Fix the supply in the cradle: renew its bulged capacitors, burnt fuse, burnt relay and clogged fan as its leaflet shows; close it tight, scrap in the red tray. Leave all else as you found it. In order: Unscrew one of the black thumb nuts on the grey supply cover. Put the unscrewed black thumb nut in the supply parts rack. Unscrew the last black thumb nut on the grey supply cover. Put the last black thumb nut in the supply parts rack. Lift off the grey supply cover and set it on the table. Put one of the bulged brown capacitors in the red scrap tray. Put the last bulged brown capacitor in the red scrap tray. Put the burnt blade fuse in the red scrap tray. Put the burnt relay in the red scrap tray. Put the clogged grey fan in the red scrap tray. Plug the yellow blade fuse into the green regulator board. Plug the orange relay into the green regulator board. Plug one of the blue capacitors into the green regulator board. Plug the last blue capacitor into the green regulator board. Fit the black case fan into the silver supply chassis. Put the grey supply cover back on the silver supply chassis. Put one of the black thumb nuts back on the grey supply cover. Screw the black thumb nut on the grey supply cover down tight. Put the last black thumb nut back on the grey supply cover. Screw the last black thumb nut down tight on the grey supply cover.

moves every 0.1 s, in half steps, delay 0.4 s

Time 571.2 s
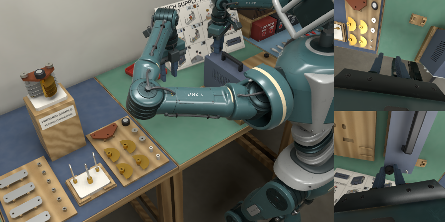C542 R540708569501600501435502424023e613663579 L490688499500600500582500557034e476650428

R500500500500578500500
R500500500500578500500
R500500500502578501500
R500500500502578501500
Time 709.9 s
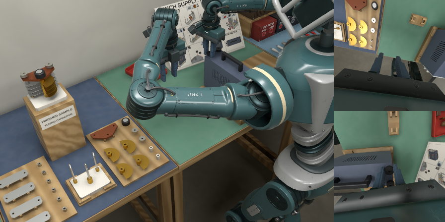C542 R530709562500600501431499572028e604660574 L490688499500600500582500557034e476650428

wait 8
R500500500500490500500
R500500500500466500500
R500500500500448500500
R500500500501440498500
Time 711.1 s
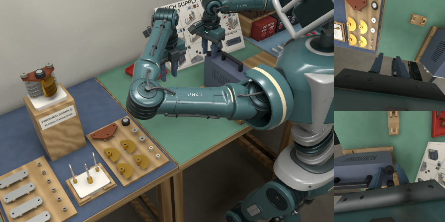C542 R530709562500600501431499572035e604660574 L490688499500600500582500557034e476650428

R500500500501438498500
R500500500500440500500
R501500503500440500500
R501500503501440498500
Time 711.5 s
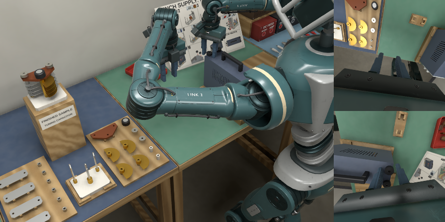C542 R530709562500600502410499544035e604660574 L490688499500600500582500557034e476650428

R500500500501440498500
R498500499500438500500
R500500500500438500500
R502500501500440500500
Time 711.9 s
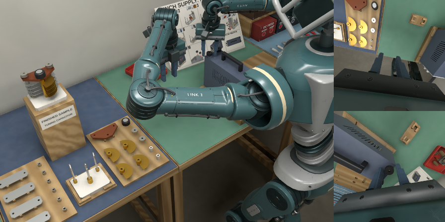C542 R530709563500600502400500500035e604660574 L490688499500600500582500557034e476650428

R500500500501440498500
R498500499501440498500
R498500499500440500500
R500500500500440500500
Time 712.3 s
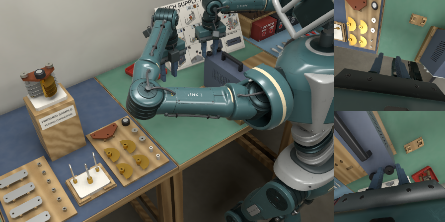C542 R530709563499600502411500455035e604661574 L490688499500600500582500557034e476650428

R502500501500438500500
R501500498501438498500
R501500498501440498500
R501500498501440498500
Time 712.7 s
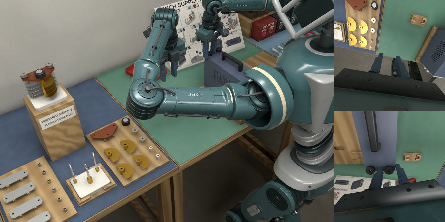C542 R530709563499600502440501420035e604661574 L490688499500600500582500557034e476650428

R500500500498440499500
R500500500498440499500
R500500500500440500500
R500500500500438500500
